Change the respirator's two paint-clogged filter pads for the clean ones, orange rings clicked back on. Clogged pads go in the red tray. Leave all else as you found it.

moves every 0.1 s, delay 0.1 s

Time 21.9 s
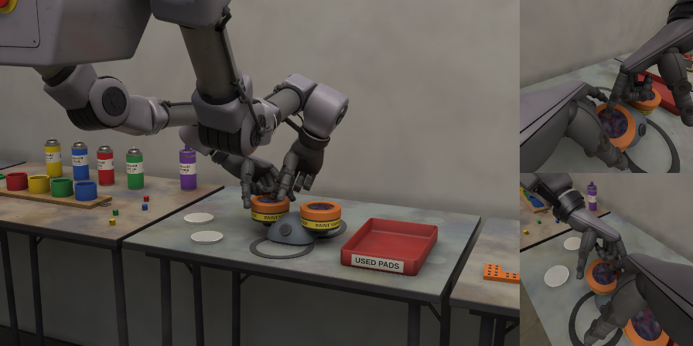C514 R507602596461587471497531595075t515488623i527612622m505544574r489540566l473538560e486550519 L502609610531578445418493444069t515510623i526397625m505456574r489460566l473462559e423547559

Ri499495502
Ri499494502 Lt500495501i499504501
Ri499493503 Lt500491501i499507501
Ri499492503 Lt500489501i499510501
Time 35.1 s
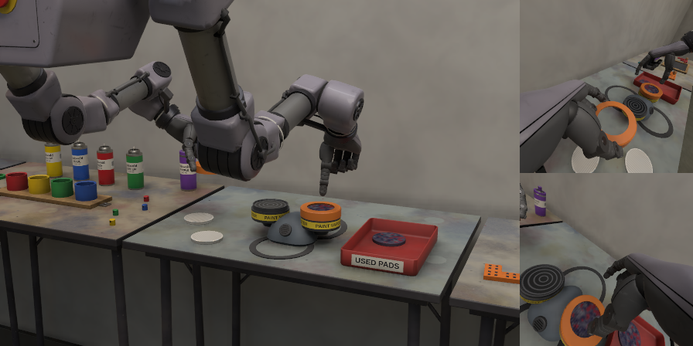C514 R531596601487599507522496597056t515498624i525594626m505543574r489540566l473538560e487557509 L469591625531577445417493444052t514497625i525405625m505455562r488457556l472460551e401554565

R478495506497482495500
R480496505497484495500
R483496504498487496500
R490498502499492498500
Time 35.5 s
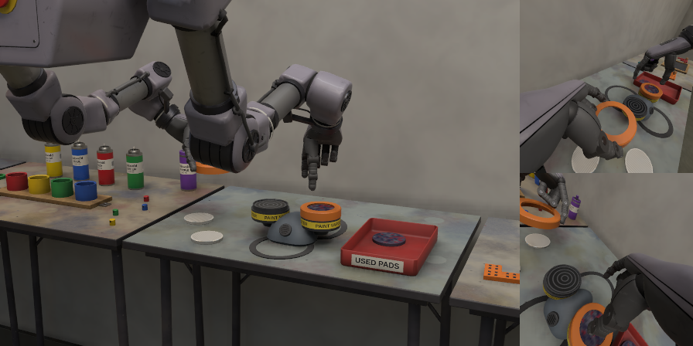C514 R523594603494600500498499600056t515498624i525594626m505543574r489540566l473538560e483555513 L469591625531577445417493444052t514497625i525405625m505455562r488457556l472460551e401554565

Lt508455491
hold
hold
B500500501
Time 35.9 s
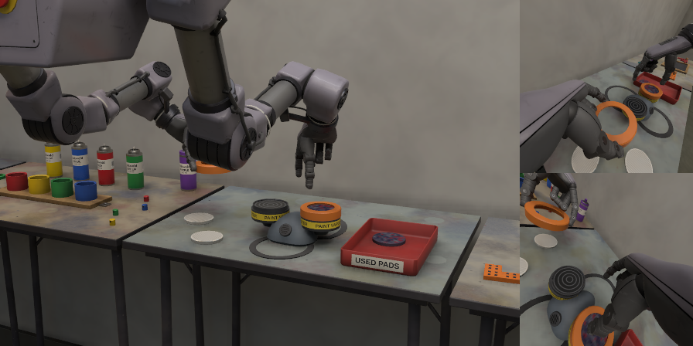C514 R521593603495600500493500600056t515498624i525594626m505543574r489540566l473538560e482554514 L469591625531577445417493444052t515497625i525405625m505455562r488457556l472460551e401554565

Lt506459494i495550492 B500500508
Lt506463495i496547494 B500500522
Lt506466496i496544495 B500500539
Lt505467497i496543496 B500500554
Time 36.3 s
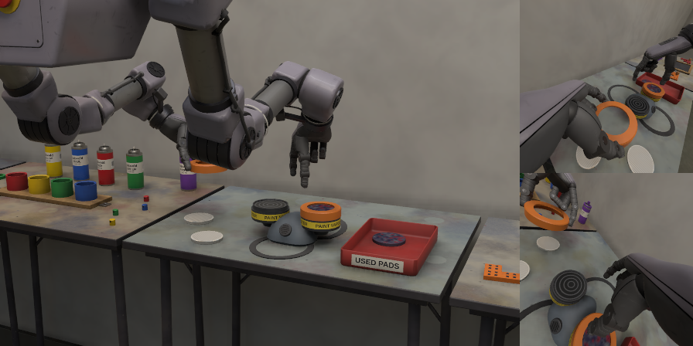C514 R517593607495600500490500599056t515498624i525594626m505543574r489540566l473538560e481554516 L464591627533577446420493441053t516498625i525405625m505455562r488457556l472460551e399554565

Lt504460494i495549492 B500500565
Lt504453492i495552489 B500499572
Lt505451492 B500499575
Li495552488 B501500573
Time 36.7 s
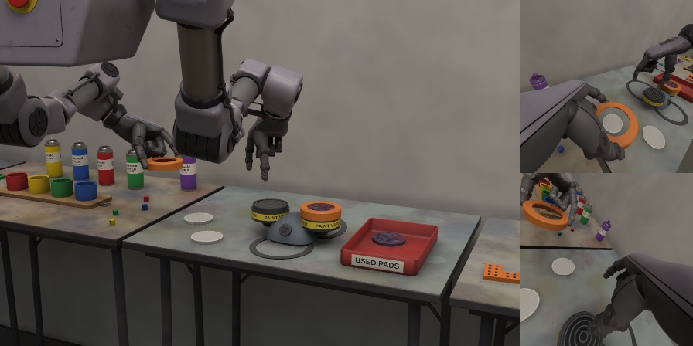C514 R492593622495600499471500596056t515498624i525594626m505543574r489540566l473538560e475554525 L436591632542577453432493427053t515499624i525407626m505455562r488457556l472460551e385554559

Li495553488 B501500567
B500500557
B500500544
B500500528
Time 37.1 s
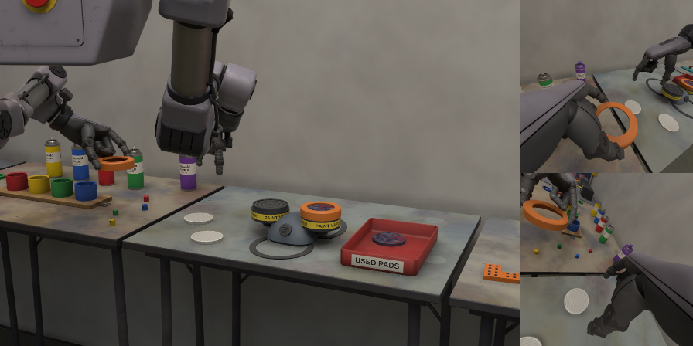C514 R468593632495600498456500590056t515498624i525594626m505543574r489540566l473538560e466554535 L411591633550577461445493417053t515499624i525407626m505455562r488457556l472460551e372554551

B500500512
hold
hold
hold
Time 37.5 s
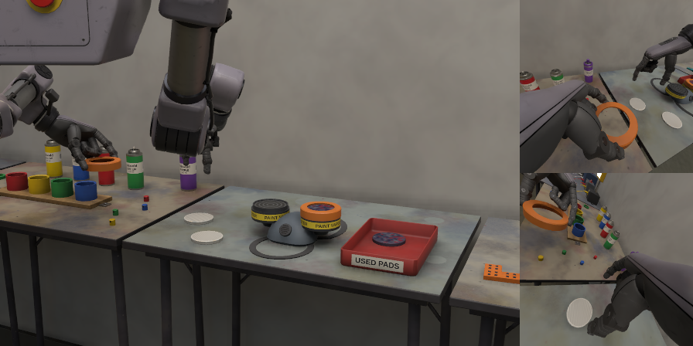C514 R461593634496600498452500587056t515498624i525594626m505543574r489540566l473538560e463554537 L404591632552577463449493414053t515499624i525407626m505455562r488457556l472460551e368554549

hold
R500511500
R501523500
R501539499
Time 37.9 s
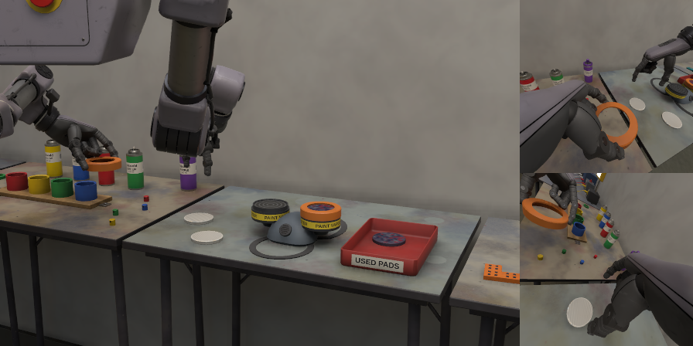C514 R461596634495600497452500587056t515498624i525594626m505543574r489540566l473538560e464554537 L404591632551577463449493414053t515499624i525407626m505455562r488457556l472460551e368554549

R502547500500501500500
R502550500
R501546500
R500534500
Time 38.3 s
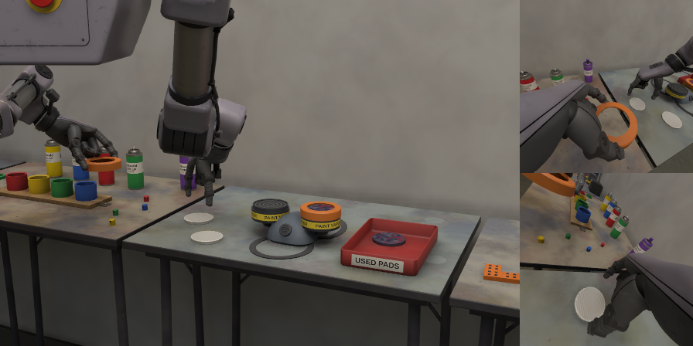C514 R462615634495600497452500588056t515498624i525594626m505543574r489540566l473538560e466555537 L404591632551577463449493414053t515499624i525407626m505455562r488457556l472460551e368554549

R500524500
R500514501
R500509500
R500505500
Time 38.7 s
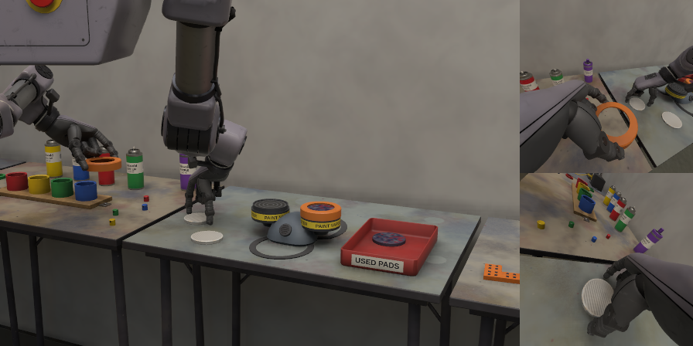C514 R462624634495600497452500588056t515498624i525594626m505543574r489540566l473538560e468553539 L404591632551577463449493414053t515499624i525407626m505455562r488457556l472460551e368554549

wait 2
Rt500503500i500498500
Rt500507500i500495500
Rt500510500i499491500
Rt500513500i499488500
Rt500513500i499487500
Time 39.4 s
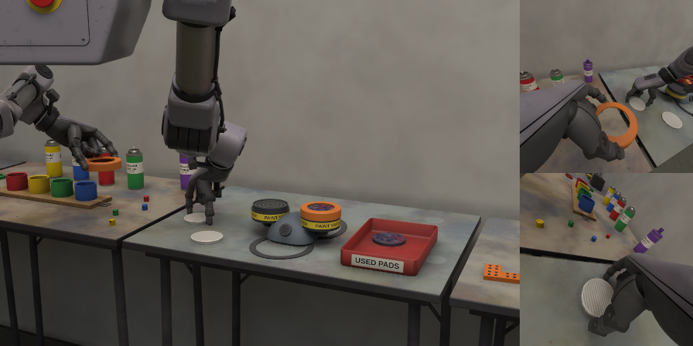C514 R462624635495600498452500588049t515503624i524590625m505543574r489540566l473538560e468553539 L404591632551577463449493414053t515499624i525407626m505455562r488457556l472460551e368554549

Rt500506500i499495500
Rt501508500i500493500m500500497r500500497l500500497
hold
Rt501509500i500492500m500500497r500500497
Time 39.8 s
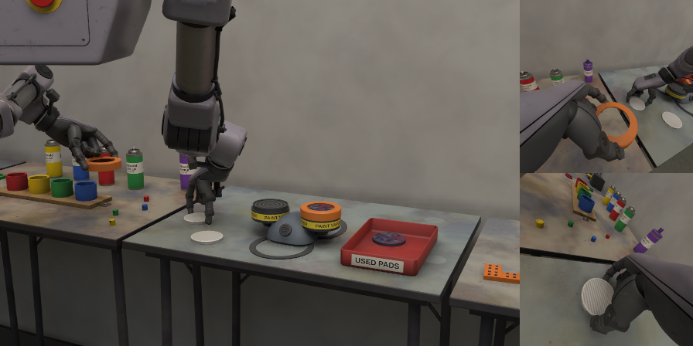C514 R462624635495600498452500588044t515506624i524587625m505543572r489540564l473538558e468553539 L404591632551577463449493414053t515499624i525407626m505455562r488457556l472460551e368554549

R500502498m500500497r500500497l500500498
hold
R500500498m500500497r500500497l500500498
R500497498
